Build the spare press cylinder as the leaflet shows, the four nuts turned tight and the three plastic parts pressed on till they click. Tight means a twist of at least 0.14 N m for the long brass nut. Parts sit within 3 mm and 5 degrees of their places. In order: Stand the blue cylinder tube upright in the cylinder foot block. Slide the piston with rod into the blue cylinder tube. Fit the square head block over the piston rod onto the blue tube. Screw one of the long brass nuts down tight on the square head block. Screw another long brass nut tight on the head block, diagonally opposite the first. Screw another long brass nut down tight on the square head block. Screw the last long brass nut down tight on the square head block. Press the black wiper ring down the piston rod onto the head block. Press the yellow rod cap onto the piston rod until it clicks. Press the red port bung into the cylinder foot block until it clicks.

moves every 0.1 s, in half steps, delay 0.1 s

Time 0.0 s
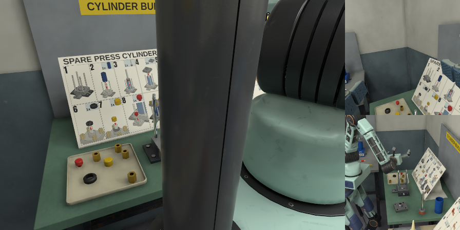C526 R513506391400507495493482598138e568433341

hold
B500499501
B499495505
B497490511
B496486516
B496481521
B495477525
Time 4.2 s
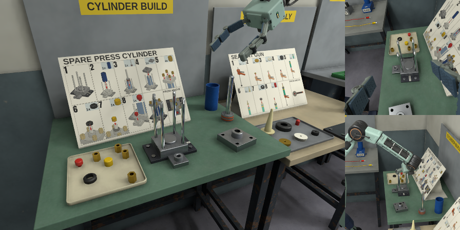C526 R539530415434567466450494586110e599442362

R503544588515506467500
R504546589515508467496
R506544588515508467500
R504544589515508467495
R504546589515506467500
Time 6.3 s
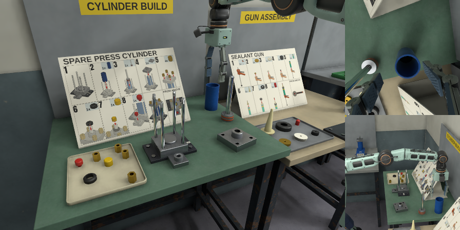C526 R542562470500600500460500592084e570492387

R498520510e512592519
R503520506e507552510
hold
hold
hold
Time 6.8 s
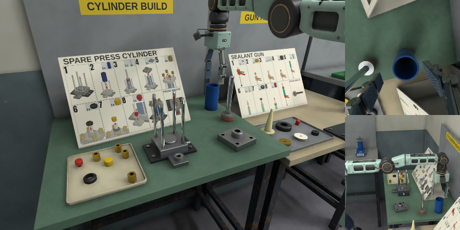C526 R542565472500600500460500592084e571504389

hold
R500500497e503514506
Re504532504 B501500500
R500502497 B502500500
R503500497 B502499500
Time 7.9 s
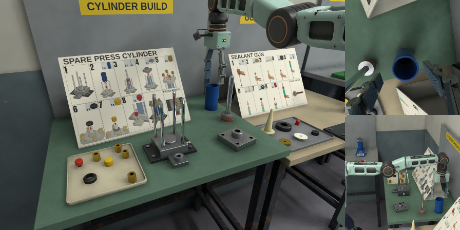C526 R542565472500600500460500592084e572510391

hold
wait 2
R499498501
R498498504
R500496503e496456496
R500494500e493448496
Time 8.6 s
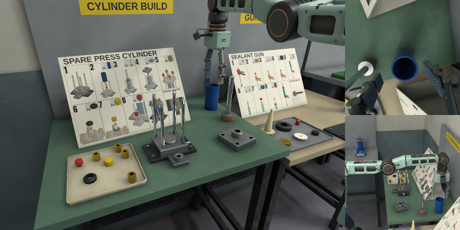C526 R541565472500600500460500592084e571504390

R500494497e490440490
R500496492e490432487
R505496487
R506494486
R506496483
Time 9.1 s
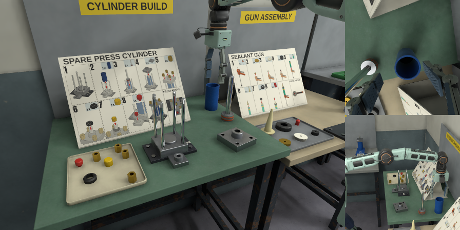C526 R542563470500600500460500592084e569487386

R505498485
R505498487
hold
hold
hold
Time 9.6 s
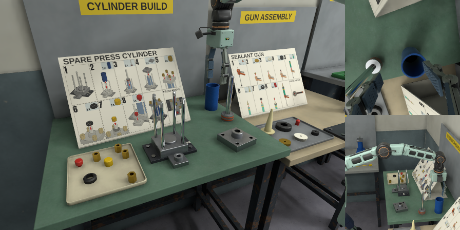C526 R543563467500600500460500592084e569480384

B503499500
B512498500
B520496500
B518497500
hold
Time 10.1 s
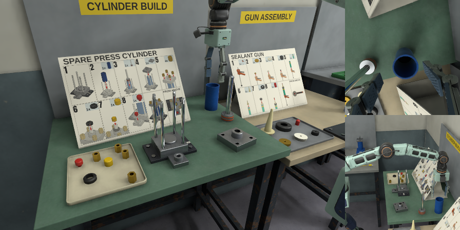C526 R541564474500600500460500592084e567481390

hold
hold
hold
hold
hold
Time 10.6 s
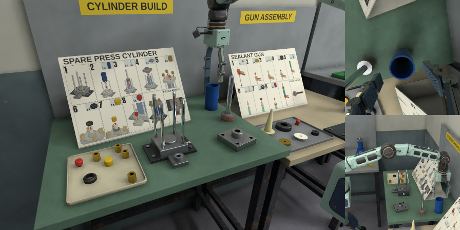C526 R541563473500600500460500592084e567481390

R501518499500500500497
R501536499
R499546499
R499548499500500500503
R500540500
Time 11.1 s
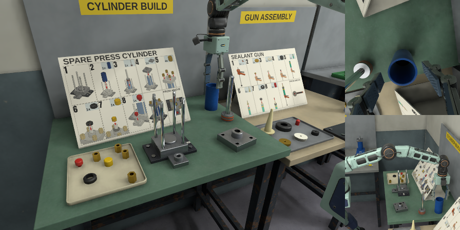C526 R541572473500600500460500592081e566483391

R500530500
R500516500
R500504500
hold
hold
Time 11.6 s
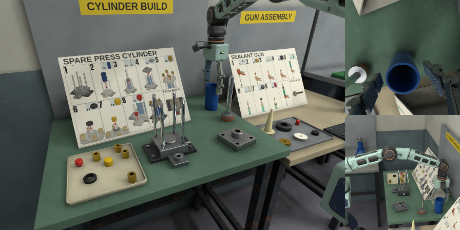C526 R541576473500600500460500592084e566485392

hold
R500500500500500500466
hold
hold
hold
hold
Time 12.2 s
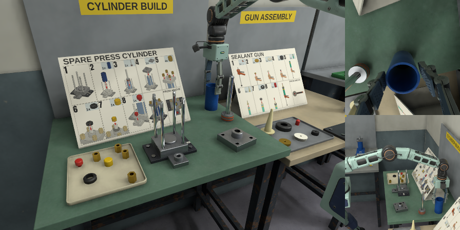C526 R541576473500600500460500592057e566485392

hold
hold
hold
R500500500500500500490
hold
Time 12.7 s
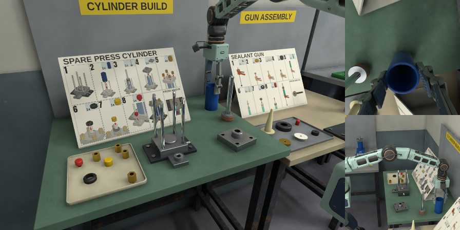C526 R541576473500600500460500592057e566485392

hold
hold
hold
R496476493500492500500
R489452483500484500500
R476434460501478501500
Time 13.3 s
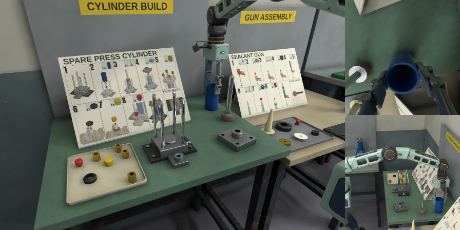C526 R541574472500600500456500590057e566481390

R464432435500474500500
R457432422500472500500
R457436422499470499500
R458438424499470499500
R458438424497472500500
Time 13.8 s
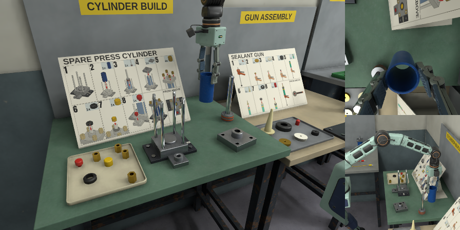C526 R531557454500600501434500575057e562458375

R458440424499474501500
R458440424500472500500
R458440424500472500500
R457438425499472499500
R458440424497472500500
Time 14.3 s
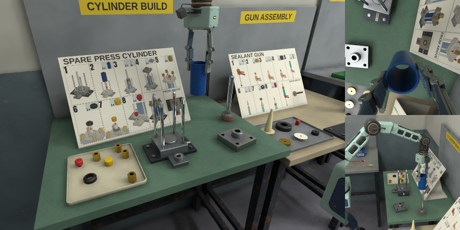C526 R519541433500600501417500555057e563443359

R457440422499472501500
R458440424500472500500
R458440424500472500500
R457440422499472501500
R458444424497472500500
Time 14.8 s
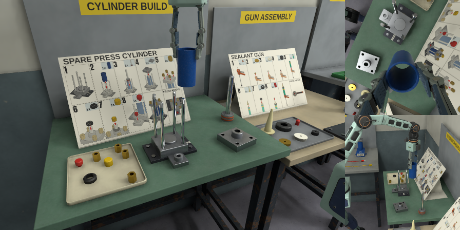C526 R507525412500600501405499531045e565434346

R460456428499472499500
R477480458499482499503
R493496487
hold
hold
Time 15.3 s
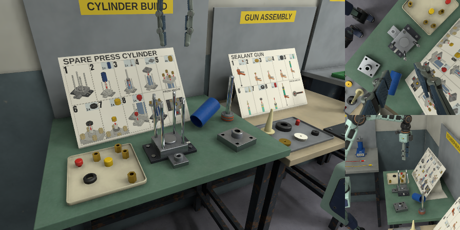C526 R501518400500600500401500515050e565432342

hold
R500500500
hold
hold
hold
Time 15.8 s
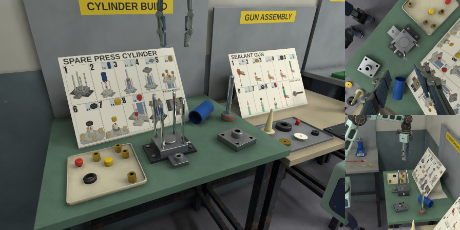C526 R501518400500600500401500515050e565432342

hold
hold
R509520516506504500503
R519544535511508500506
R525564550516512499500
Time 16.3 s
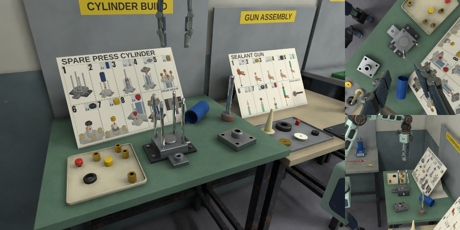C526 R502521402500600503402500517053e565433342

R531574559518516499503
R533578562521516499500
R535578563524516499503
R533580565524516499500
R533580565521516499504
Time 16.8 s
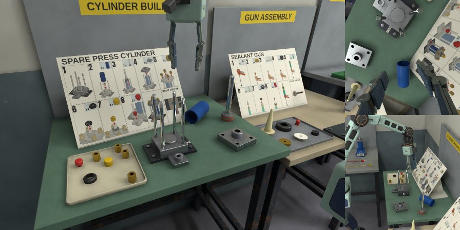C526 R511541418503598521405496531063e561436346

R533580565521516499500
R532578563521516499503
R533578562521516499500
R532578563523516501503
R531578562523516501500
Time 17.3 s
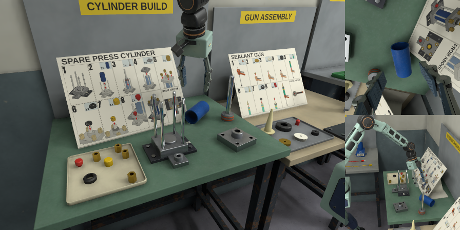C526 R520563436508592538411490544072e550446352

R529574555521516499500
R520562536518512499500
R507548516513508499500
R500526503
R500508500503500500503
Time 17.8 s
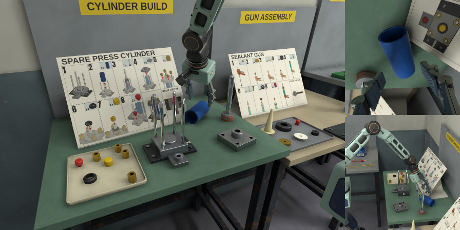C526 R525580446513586550416483552074e537459353

R501500501503500500503
hold
hold
hold
hold
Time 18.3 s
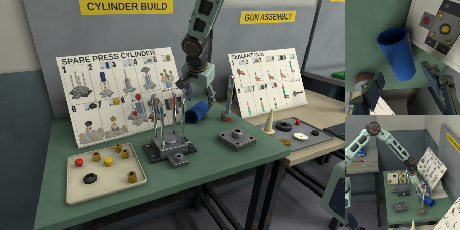C526 R525580446513585551416482552077e536459352

R503518509
R505534520497500500500
R506542524
R505538523
R504532519
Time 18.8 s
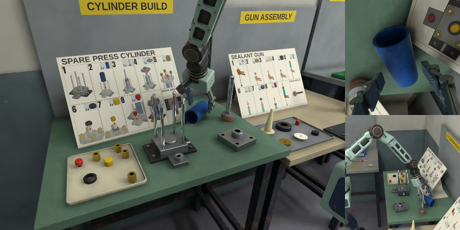C526 R527589451514586550416483552077e536465358

R504526516
R502516511
hold
hold
R499498499501500501473
